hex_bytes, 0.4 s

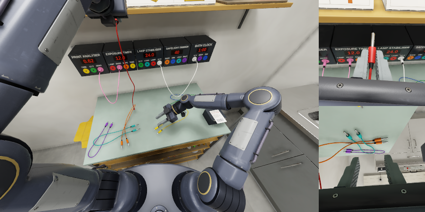R -5 595 373, -76 62 -20, 25 0 -97, 42. L -156 88 487, -7 44 89, 100 0 8, 12. Base. Head 0 50. Camera 740, 0 77 64, 100 0 0

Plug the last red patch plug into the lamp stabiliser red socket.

8008008008008008009DFA4C7F86E678181D83EFFF800800800800800
